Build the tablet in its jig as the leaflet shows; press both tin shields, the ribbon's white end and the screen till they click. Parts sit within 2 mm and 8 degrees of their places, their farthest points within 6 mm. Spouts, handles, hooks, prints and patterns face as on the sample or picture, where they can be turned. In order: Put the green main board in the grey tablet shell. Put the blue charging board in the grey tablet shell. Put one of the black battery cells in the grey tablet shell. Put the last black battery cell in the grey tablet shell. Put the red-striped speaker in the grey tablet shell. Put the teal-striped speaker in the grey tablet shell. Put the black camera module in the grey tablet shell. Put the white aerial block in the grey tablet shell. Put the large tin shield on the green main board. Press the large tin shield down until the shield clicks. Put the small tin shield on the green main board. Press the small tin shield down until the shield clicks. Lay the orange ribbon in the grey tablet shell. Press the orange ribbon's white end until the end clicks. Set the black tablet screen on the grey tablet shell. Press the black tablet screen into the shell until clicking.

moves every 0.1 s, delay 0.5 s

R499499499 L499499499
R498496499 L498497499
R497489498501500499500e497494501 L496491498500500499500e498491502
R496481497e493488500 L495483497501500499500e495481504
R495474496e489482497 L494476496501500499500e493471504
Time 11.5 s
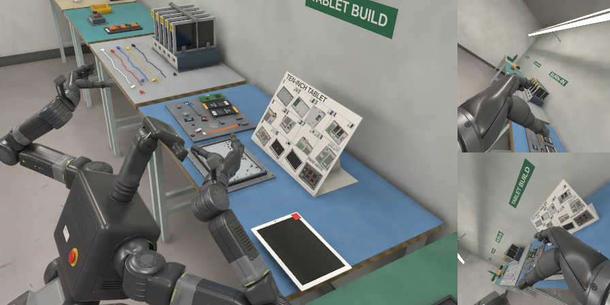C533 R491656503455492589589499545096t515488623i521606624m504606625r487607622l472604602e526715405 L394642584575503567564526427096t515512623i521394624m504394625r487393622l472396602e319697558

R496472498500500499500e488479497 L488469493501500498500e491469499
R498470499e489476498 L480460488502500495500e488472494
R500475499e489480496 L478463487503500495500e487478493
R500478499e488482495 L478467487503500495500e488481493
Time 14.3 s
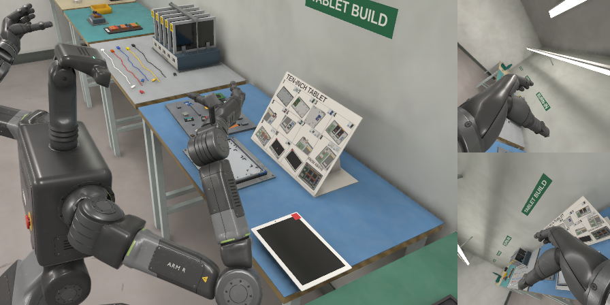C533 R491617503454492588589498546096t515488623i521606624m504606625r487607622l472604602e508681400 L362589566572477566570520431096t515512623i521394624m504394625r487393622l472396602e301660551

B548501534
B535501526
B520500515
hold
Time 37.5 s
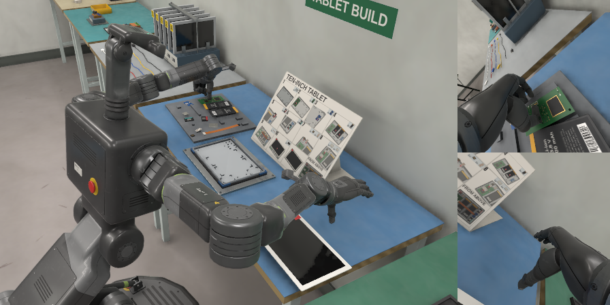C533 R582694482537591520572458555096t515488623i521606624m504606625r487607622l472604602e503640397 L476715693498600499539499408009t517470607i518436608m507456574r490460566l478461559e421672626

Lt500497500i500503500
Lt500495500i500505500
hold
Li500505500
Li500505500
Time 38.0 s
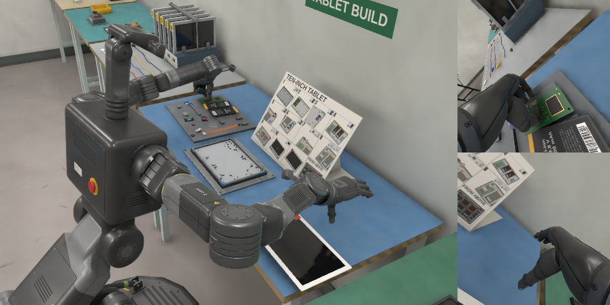C533 R582694482537591520572458555096t515488623i521606624m504606625r487607622l472604602e503640397 L476716693498600499539499408009t517470607i518436608m507456574r490460566l478461559e420673626

Lt500499500i500505500
Lt501498500i501505500
Lt501497500i501505500
Lt500499500i500502500
Lt500499498i500502498
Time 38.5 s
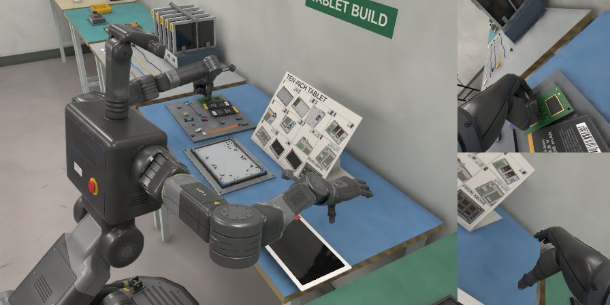C533 R582694482537591520572458555096t515488623i521606624m504606625r487607622l472604602e503640397 L476716693498600499539499408002t517465606i518441608m507456574r490460566l478461559e421673626

Lt501496497i501504497m500500497r500500498l501500498
Lt501494496i501506496r500500497
Lm500500497l501499497
Lm500500497r500500497
Lm500500497r500500497l501500498
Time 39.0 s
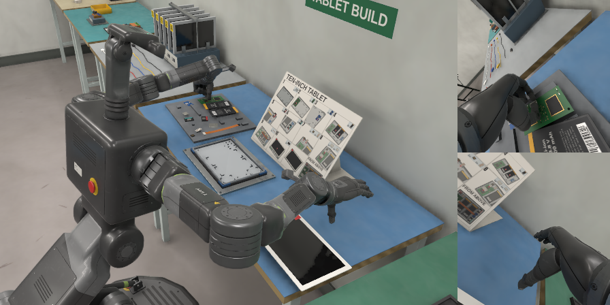C533 R582694482537591520572458555096t515488623i521606624m504606625r487607622l472604602e503640397 L476716693498600499539499408000t517465607i519446609m507456574r490460566l478461559e421672626

Lm500500497l500500498
Lm500500497r500500497l500500498
hold
L499498500m500500497r500499497l500499498
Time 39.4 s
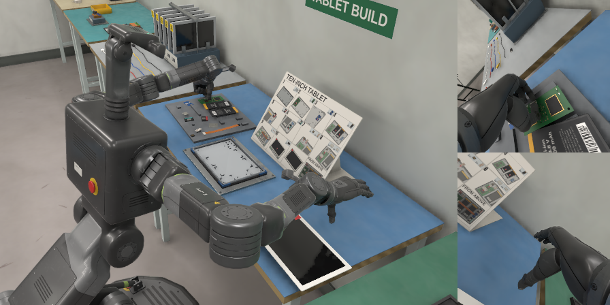C533 R582694482537591520572458555096t515488623i521606624m504606625r487607622l472604602e503640397 L476716693498600499539499408000t518465606i519446608m507456571r490460563l479460557e421673626

L499496500
L499493500m500500497r500499498l500499498
L499491500
L499488500
L499486500m500499499r500499499l500499499
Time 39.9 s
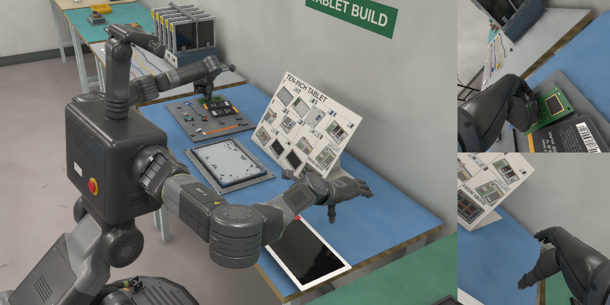C533 R582694482537591520572458555096t515488623i521606624m504606625r487607622l472604602e503640397 L476716693498600499539499408000t518465606i519446608m507456566r490460559l479460554e420673626

L499486500
L498488500
L498492499
L499496500
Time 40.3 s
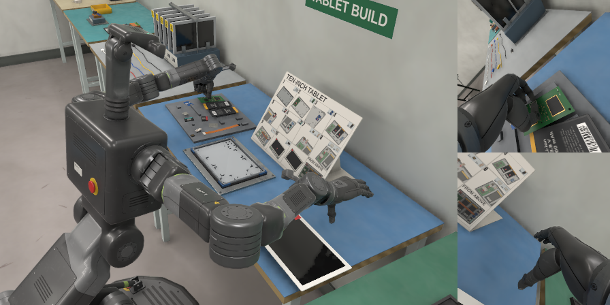C533 R582694482537591520572458555096t515488623i521606624m504606625r487607622l472604602e503640397 L476714693498600499539499408000t518465606i519446608m507456563r490459557l478459552e421671626

hold
hold
hold
L499496498500502500500e496496502
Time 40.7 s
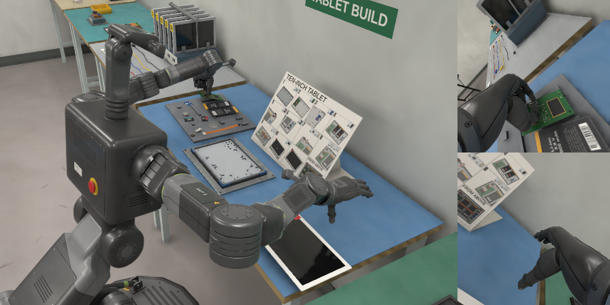C533 R582694482537591520572458555096t515488623i521606624m504606625r487607622l472604602e503640397 L476709693498600499539499408000t518465606i519446608m507455563r490458556l478458551e421669626

L499493496500505500500
L499489493500509500500
L500490490499513500500
L501492486499517500500
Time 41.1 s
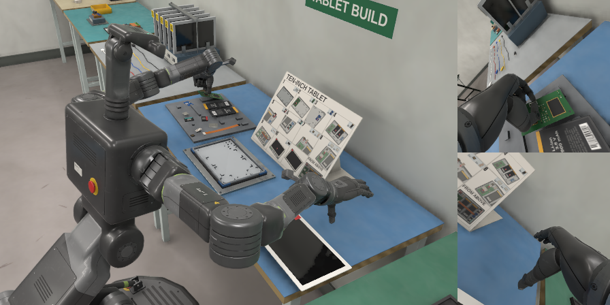C533 R582694482537591520572458555096t515488623i521606624m504606625r487607622l472604602e503640397 L476709693498600499539499408000t518465606i519446608m507455563r490458556l478458551e421669626

L501496483499520500500
L501497481499521501500
L502498479498521501500
L503498478498520501500
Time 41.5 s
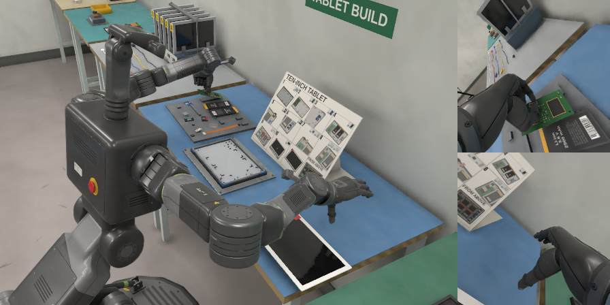C533 R582694482537591520572458555096t515488623i521606624m504606625r487607622l472604602e503640397 L476705690498600499528499404000t518465606i519446608m507455563r490458556l478458551e416669628

L502499477498520500500
L502498475498521500500
L502498474497521501500
L503499473497521501500e486499502
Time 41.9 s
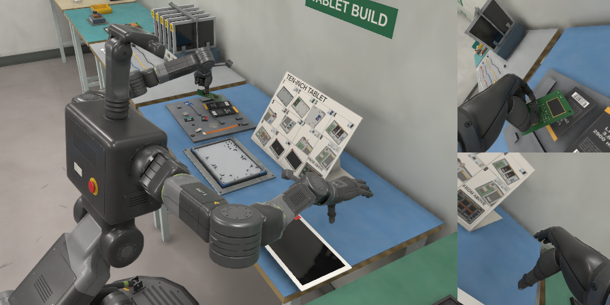C533 R582694482537591520572458555096t515488623i521606624m504606625r487607622l472604602e503640397 L477704683496600498500498400000t518465606i519446608m507455563r490458556l478458551e407671630

L504499473497520500500
L503499472498520500500
L503499471497520501500
L503500470497520501500
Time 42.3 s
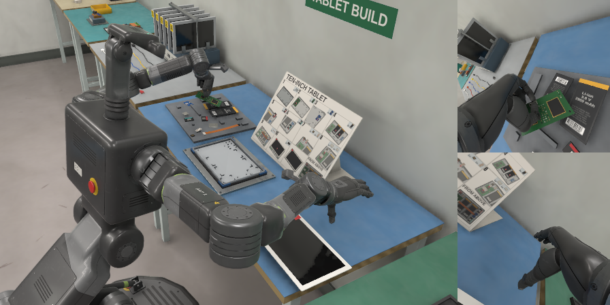C533 R582694482537591520572458555096t515488623i521606624m504606625r487607622l472604602e503640397 L479704673494600497472495404000t518465606i519446608m507455563r490458556l478458551e399673631

L504500470497520500500
L504500469497521500500
L504499469497521500500
L503500468496521501500
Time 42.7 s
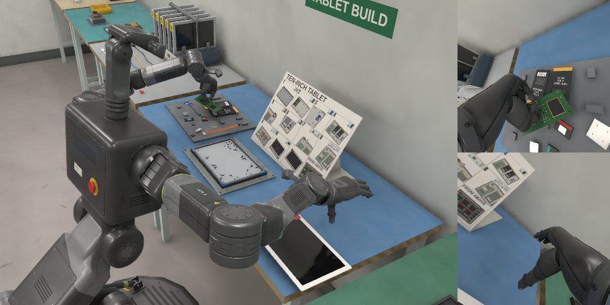C533 R582694482537591520572458555096t515488623i521606624m504606625r487607622l472604602e503640397 L480704661492600495446492416000t518465606i519446608m507455563r490458556l478458551e394673632

L503500467496520501500
L504500468496520500500
L504500468496520500500
L504500468496520500500e502500500
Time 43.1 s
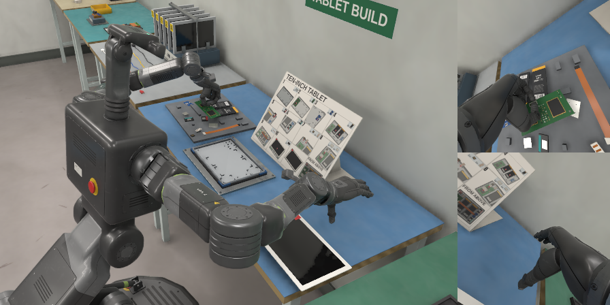C533 R582694482537591520572458555096t515488623i521606624m504606625r487607622l472604602e503640397 L482704649490599494425489435000t518465606i519446608m507455563r490458556l478458551e392674631

L504500467496521500500
L504500468496521500500
L504500468495520500500
L503500469495520500500
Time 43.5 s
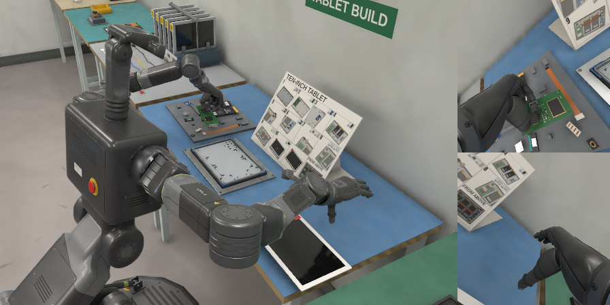C533 R582694482537591520572458555096t515488623i521606624m504606625r487607622l472604602e503640397 L484705636487599493410485460000t518465606i519446608m507455563r490458556l478458551e392675631

L503501469495520500500
L503501469495520499500
L503501470495520499500
L503501472495520499500
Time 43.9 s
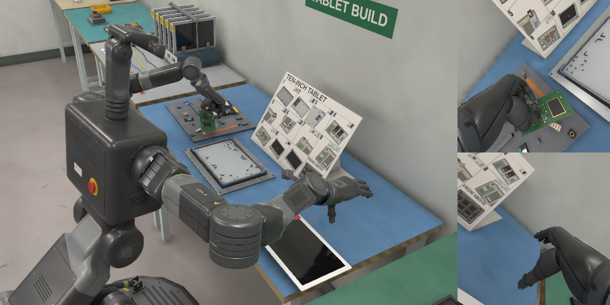C533 R582694482537591520572458555096t515488623i521606624m504606625r487607622l472604602e503640397 L486705623484598491402483488000t518465606i519446608m507455563r490458556l478458551e395676631

L503501473495520499500
L503501473495520499500
L503501474495520499500
L502501475495520499500
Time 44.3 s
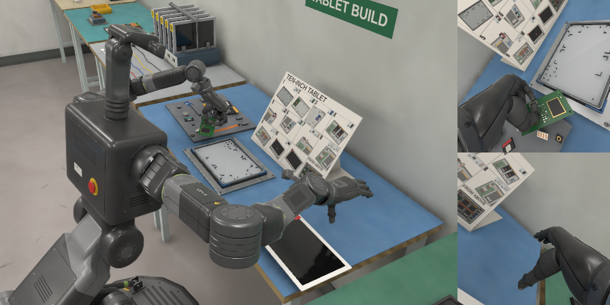C533 R582694482537591520572458555096t515488623i521606624m504606625r487607622l472604602e503640397 L487706610482598490403484517000t518465606i519446608m507455563r490458556l478458551e399678630

L502501476495520499500
L502501477495520499500
L502502479495519499500
L502502480495520498500e517503493
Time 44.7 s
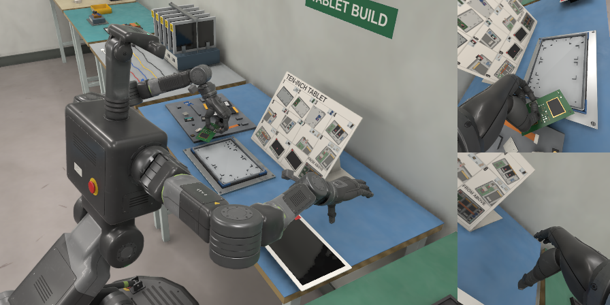C533 R582694482537591520572458555096t515488623i521606624m504606625r487607622l472604602e503640397 L489707599480597488411487545000t518465606i519446608m507455563r490458556l478458551e405681628

L502502482495520498500
L501501485495518498500
L500501488495515499500
L500500492497511499500
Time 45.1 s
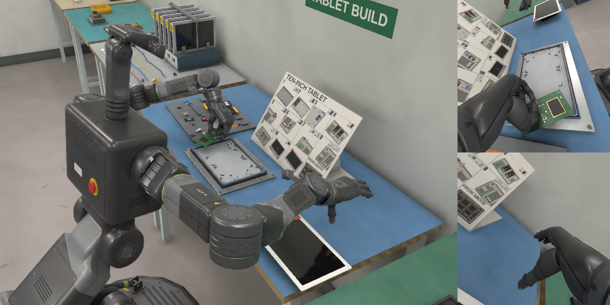C533 R582694482537591520572458555096t515488623i521606624m504606625r487607622l472604602e503640397 L490708590478597487427492568000t518465606i519446608m507455563r490458556l478458551e413684626

L500500495498507499500
hold
hold
hold
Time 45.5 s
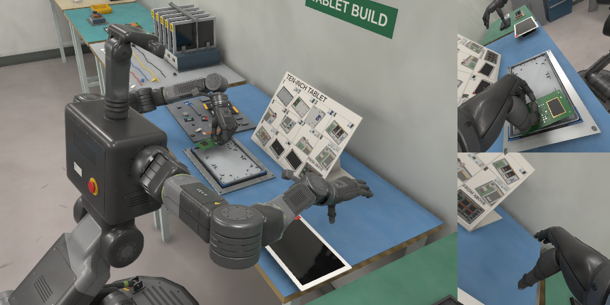C533 R582694482537591520572458555096t515488623i521606624m504606625r487607622l472604602e503640397 L491709583477596486447499585000t518465606i519446608m507455563r490458556l478458551e419685623

hold
hold
hold
L498498501
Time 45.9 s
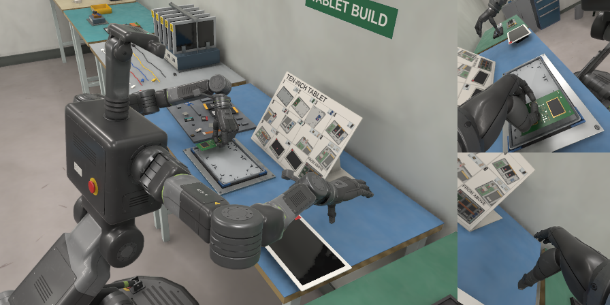C533 R582694482537591520572458555096t515488623i521606624m504606625r487607622l472604602e503640397 L491709582477596486452501588000t518465606i519446608m507455563r490458556l478458551e421685622

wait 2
L499499500
hold
L499500500
L499502500501500500500
L500505500501500501500
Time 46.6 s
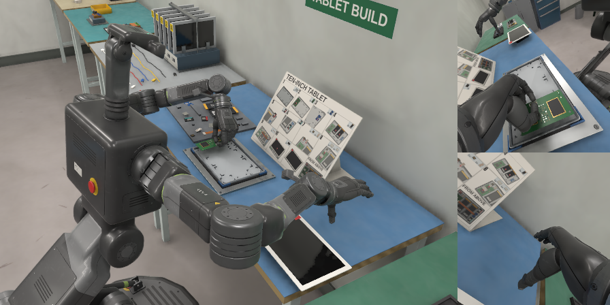C533 R582694482537591520572458555096t515488623i521606624m504606625r487607622l472604602e503640397 L491709582477596486452501588000t518465606i519446608m507455563r490458556l478458551e420685622

L500508501t500494497i502507496r499499499
L500510501
L499509501
L499508500501500500500
L499506501
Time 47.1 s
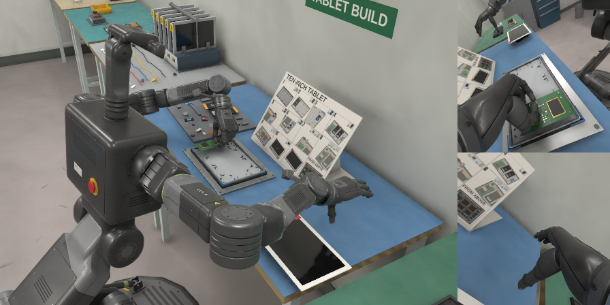C533 R582694482537591520572458555096t515488623i521606624m504606625r487607622l472604602e503640397 L491710582476596487452500588000t518465606i519446608m507455563r490458556l478458551e421686622

L499504500
hold
L499501500
hold
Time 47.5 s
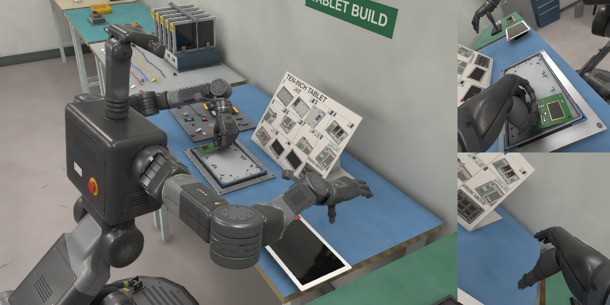C533 R582694482537591520572458555096t515488623i521606624m504606625r487607622l472604602e503640397 L491714583476596487452499588000t517465606i521447608m507455563r490457556l478458551e421687621

hold
hold
L499498500500499500500
L499497500500497500500
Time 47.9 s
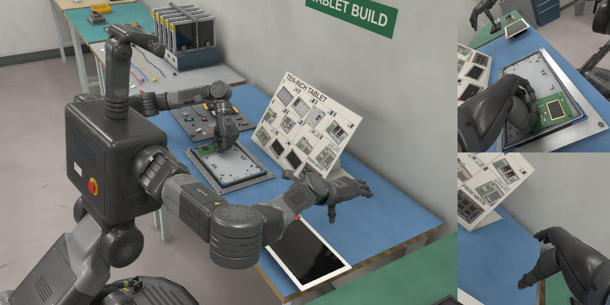C533 R582694482537591520572458555096t515488623i521606624m504606625r487607622l472604602e503640397 L492715583476596488452499588000t517465606i521447608m507455563r490457556l478458551e421688621

L499497500500495500500
L499498500499494500500
L499499500499494500500
L499499500500495500500
Lt501493497
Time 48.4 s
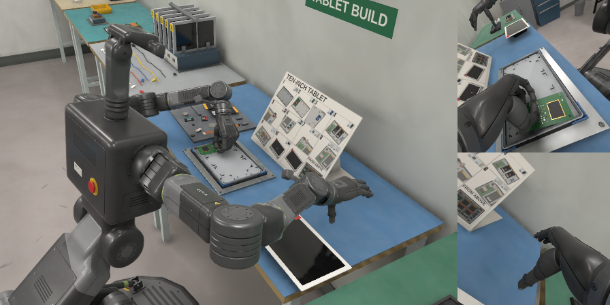C533 R582694482537591520572458555096t515488623i521606624m504606625r487607622l472604602e503640397 L492715583476596488451499587000t517465606i521447608m507455563r490457556l478458551e420688621

hold
hold
L499501501499500501500
L499502501499499502500
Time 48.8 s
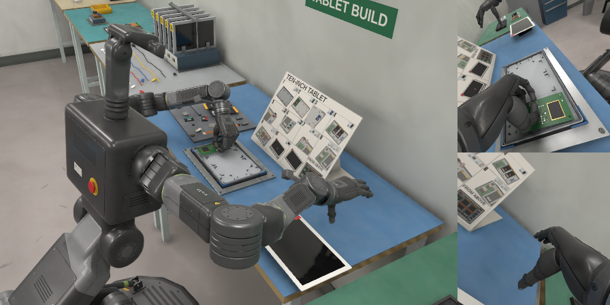C533 R582694482537591520572458555096t515488623i521606624m504606625r487607622l472604602e503640397 L492715583476596485444499583000t517465606i521447608m507455563r490457556l478458551e418688622

L499502500
L499501500
hold
hold
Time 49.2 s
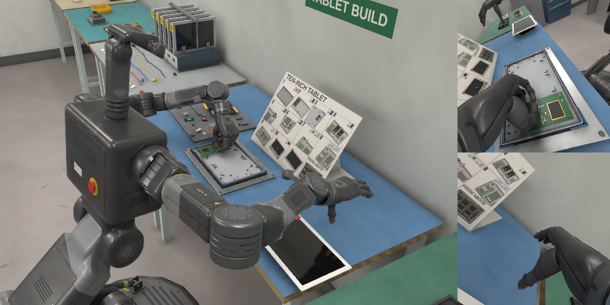C533 R582694482537591520572458555096t515488623i521606624m504606625r487607622l472604602e503640397 L492715582476596485443499582000t517465607i521447608m507455563r490457556l478458551e418688622

hold
Lt501496498i499503498
Lt500499500i500501500
Lt500501500i500499500
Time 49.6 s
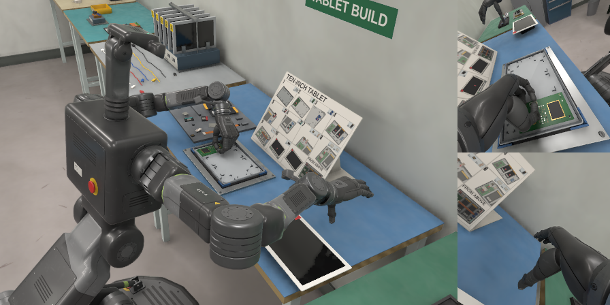C533 R582694482537591520572458555096t515488623i521606624m504606625r487607622l472604602e503640397 L492716583475595484443498582000t517465607i521447608m507455563r490457556l478458551e418689622

Lt500502500i501498500
Lt500503500i500497500
Lt500502500i499495500m500501504r500501504l501502502
Lt500499500m500501506r500501503l500501502
Li498497500r500502507l500501504
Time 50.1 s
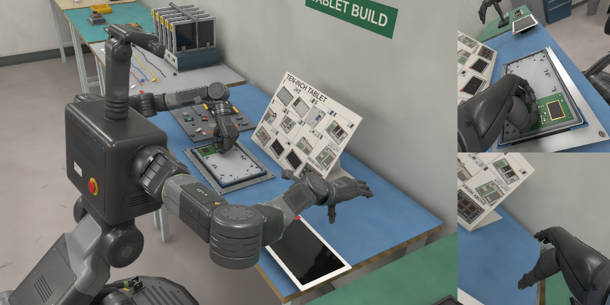C533 R582694482537591520572458555096t515488623i521606624m504606625r487607622l472604602e503640397 L492716583475595484443498582000t517465607i520446608m507455563r490457556l478458551e418689622

Lm499500506r500501504l500501503
Lm499500506l501502505
Lr500500502
Lr500500502l501501503
